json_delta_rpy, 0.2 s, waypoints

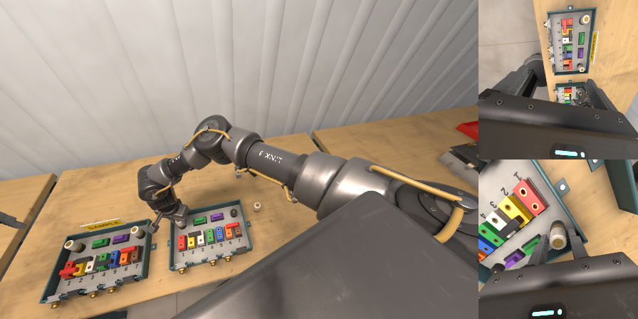R 473 53 63, 0 0 -100, 62 79 0, 39. L 430 371 372, 0 0 -100, 84 -54 0, 110. Base. Head -28 49. Camera 119 -37 756, 58 -31 -75, -48 -88 0

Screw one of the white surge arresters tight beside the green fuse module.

{"right": {"position": {"x": 0.5, "y": -0.4, "z": 0.3}, "rotation": {"roll": 0.0, "pitch": -0.1, "yaw": 0.4}}, "left": {"position": {"x": 0.2, "y": -0.5, "z": 0.4}}}
